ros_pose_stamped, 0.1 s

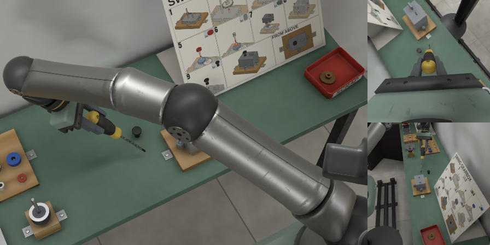R 519 312 164, -24 -51 -83, -86 51 -7, 31. Camera -165 480 1331, 44 -25 -86, -47 -88 1
pose: {position: {x: 0.5186, y: 0.3119, z: 0.1642}, orientation: {x: 0.463, y: -0.836, z: 0.171, w: 0.238}}
gripper: {position: 0.0310}

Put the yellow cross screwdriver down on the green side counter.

pose: {position: {x: 0.5213, y: 0.3206, z: 0.1469}, orientation: {x: 0.511, y: -0.806, z: 0.161, w: 0.252}}
gripper: {position: 0.0213}
